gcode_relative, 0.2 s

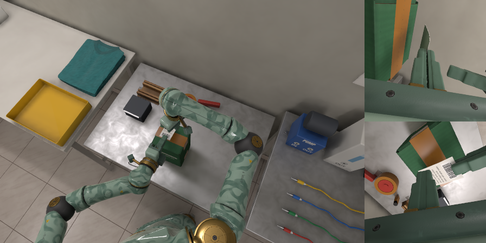R 466 -270 1072, -1 0 -100, -45 89 0, 0. L 453 -209 1018, 70 -66 -28, 21 -19 96, 0. Base. Camera 133 -195 1887, 39 -12 -91, -33 -94 -2

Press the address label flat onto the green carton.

T1 G91 G1 X-0.3 Y0.1 Z0.0 A0.0 B0.0 C0.0 S2.0
T2 G91 G1 X0.0 Y0.0 Z0.0 A0.0 B0.0 C0.0 S2.9
M100 (base) -7.8 -1.4 0.0
